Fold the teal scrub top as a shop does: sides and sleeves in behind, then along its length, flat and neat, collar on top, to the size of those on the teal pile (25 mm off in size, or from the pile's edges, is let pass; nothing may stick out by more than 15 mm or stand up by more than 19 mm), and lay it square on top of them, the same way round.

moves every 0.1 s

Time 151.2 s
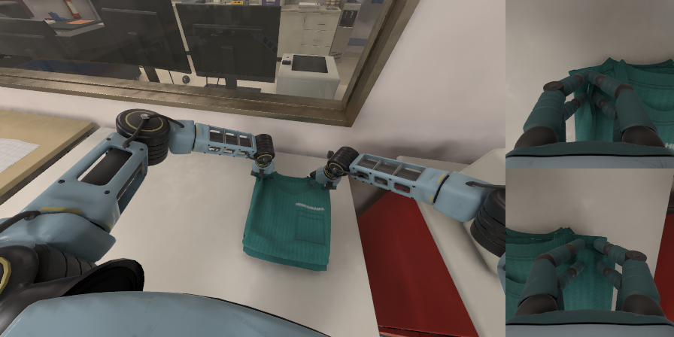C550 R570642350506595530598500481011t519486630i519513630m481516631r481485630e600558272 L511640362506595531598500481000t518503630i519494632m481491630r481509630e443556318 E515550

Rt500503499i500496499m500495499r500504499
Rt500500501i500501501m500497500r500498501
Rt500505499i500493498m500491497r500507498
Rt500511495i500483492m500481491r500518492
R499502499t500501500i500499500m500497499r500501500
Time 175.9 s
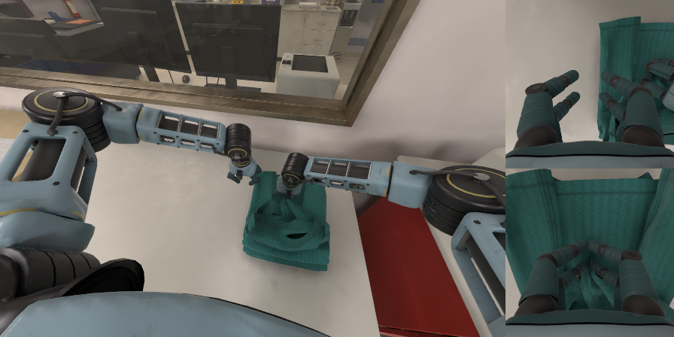C550 R532642339505597524598500480000t519491628i519505627m481509629r481490629e585558282 L493620342505597524598500480030t518523631i519477631m481477631r481523631e420543314 E515550

Rt500498502i500503502m500498500r500502500
R500500499t500505498i500493497m500488495r500511495
Rt500498501i500502502m500498500r500502500
Rt500508497i500488495m500484493r500516493
Rt500499501i500501501m500497499r500503499
Rt500508497i500488494m500483492r500516492
Rt500499501i500500501m500496499r500504499
Rt500507497i500489495m500485493r500515493
Rt500500501i500500501m500496499r500504499
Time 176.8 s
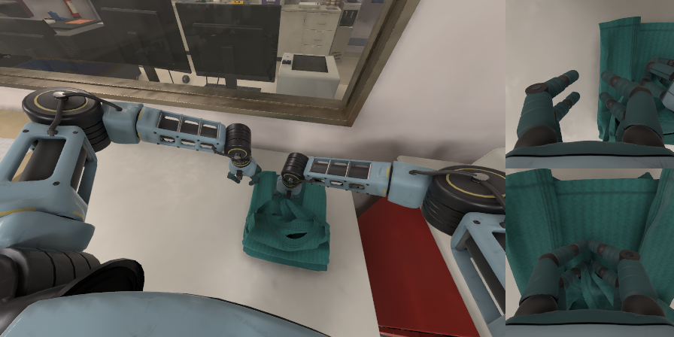C550 R532642339505597524598500480000t519492629i519503628m481509630r481491630e585558282 L493620342505597524598500480030t518523631i519477631m481477631r481523631e420543314 E515550

Rt500508497i500490495m500486493r500514494
Rt500501502i500501503m500502501r500497501
Rt500502501i500500502
Rt500503501i500499502m500502501
Rt500506500i500496501
Ri500495500
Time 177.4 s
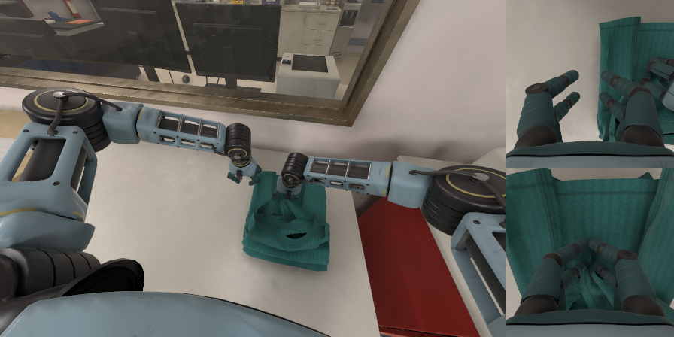C550 R532642339505597524598500480000t519493632i519506632m481510631r481488631e585558282 L493620342505597524598500480030t518523631i519477631m481477631r481523631e420543314 E515550

Rt500507499
Rt500514493i500480489m500483492r500517493
Rt500526483i500464473m500466478r500534479
Rt500534473i500453454m500456462r500544463
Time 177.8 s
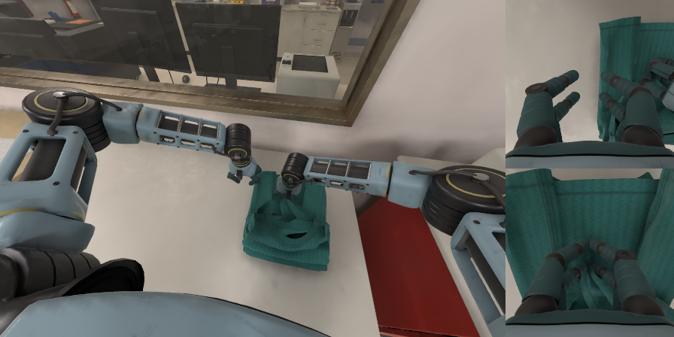C550 R532642339505597524598500480000t519496632i519505632m481508630r481491630e585558282 L493620342505597524598500480030t518523631i519477631m481477631r481523631e420543314 E515550

Rm500457462r500543463
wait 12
R502492498500500501500
R504485496501500503500
R506478494501500505500
